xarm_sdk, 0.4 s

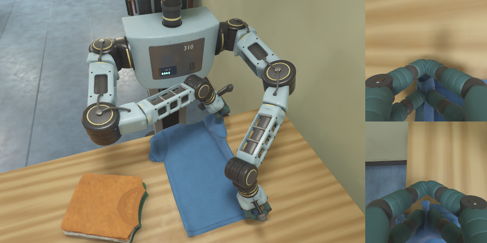R 253 151 933, -6 59 -80, 100 0 -7, 0, tips 19 -4 131, 19 5 133, -19 7 132, -19 -8 133. L 631 124 849, 37 32 -87, 0 -94 -35, 0, tips 19 4 131, 19 -5 133, -19 -8 129, -19 7 128. Base. Camera 711 -173 1567, -57 19 -80, 30 95 1
right.set_servo_cartesian([253.4, 151.0, 932.8, -175.0, -36.2, 87.0])
right.set_gripper_position(0)
right.move_thumb(18.6, -3.6, 131.2)
right.move_index(18.6, 5.3, 132.8)
right.move_middle(-18.6, 7.2, 132.4)
right.move_ring(-18.6, -8.3, 132.7)
left.set_servo_cartesian([630.8, 123.6, 848.6, -158.1, -20.6, -8.0])
left.set_gripper_position(0)
left.move_thumb(18.7, 4.3, 131.0)
left.move_index(18.6, -4.6, 132.6)
left.move_middle(-18.6, -8.5, 128.6)
left.move_ring(-18.6, 7.0, 128.1)
base.move(0.0, 0.0, 0.0)

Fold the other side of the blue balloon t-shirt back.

right.set_servo_cartesian([252.4, 190.9, 930.3, -178.2, -36.3, 89.0])
right.move_thumb(18.6, 24.5, 111.9)
right.move_index(18.6, -36.7, 97.8)
right.move_middle(-18.6, -34.3, 98.5)
right.move_ring(-18.6, 34.4, 98.7)
left.set_servo_cartesian([631.1, 130.3, 850.4, -158.6, -20.8, -7.7])
left.move_thumb(18.7, -23.1, 112.2)
left.move_index(18.6, 36.0, 97.9)
left.move_middle(-18.6, 24.0, 105.4)
left.move_ring(-18.6, -23.9, 106.1)
base.move(0.2, 0.0, 0.0)
